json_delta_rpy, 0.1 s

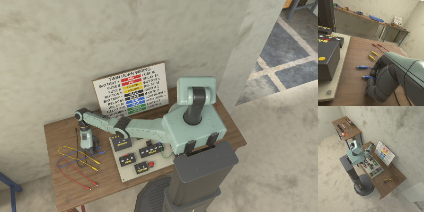R 412 402 -3, -13 -26 -96, -89 46 0, 0, tips 23 41 128, 25 68 131, 8 52 89, -13 49 80. Base. Camera -383 310 1574, 51 -22 -83, -35 -94 3

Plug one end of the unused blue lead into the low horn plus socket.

{"arm": {"thumb": {"thumb_x": -0.2, "thumb_y": 2.2, "thumb_z": -1.7}, "index": {"index_x": -0.2, "index_y": -1.6, "index_z": -1.6}}}
